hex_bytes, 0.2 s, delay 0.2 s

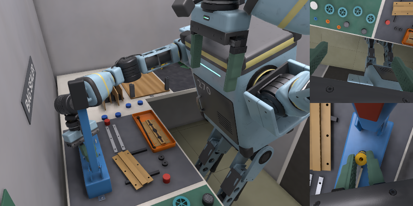R -237 586 586, 27 94 -22, -64 0 -77, 18. L 111 185 416, 0 100 0, -37 0 93, 110. Base. Camera 1529, -1 53 85, 100 1 0

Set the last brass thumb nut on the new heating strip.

800800800800800800FFF800800800800800800000800800800
